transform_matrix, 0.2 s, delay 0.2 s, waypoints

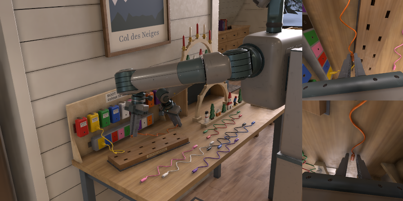R 648 -47 16, 5 -50 -87, 99 11 0, 26. L 609 333 96, -3 26 -97, -99 -11 0, 11. Base. Camera -570 1235 784, 71 -63 -32, -67 -74 -5
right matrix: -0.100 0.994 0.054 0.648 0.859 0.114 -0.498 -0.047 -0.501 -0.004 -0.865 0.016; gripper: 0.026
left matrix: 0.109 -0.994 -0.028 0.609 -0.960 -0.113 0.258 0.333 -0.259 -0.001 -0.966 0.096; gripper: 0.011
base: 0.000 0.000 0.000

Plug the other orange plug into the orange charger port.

right matrix: -0.111 0.992 0.059 0.649 0.859 0.126 -0.496 -0.047 -0.499 -0.005 -0.866 0.016; gripper: 0.000
left matrix: 0.109 -0.994 -0.029 0.610 -0.960 -0.113 0.257 0.333 -0.259 -0.001 -0.966 0.095; gripper: 0.000
base: 0.000 0.000 -0.001
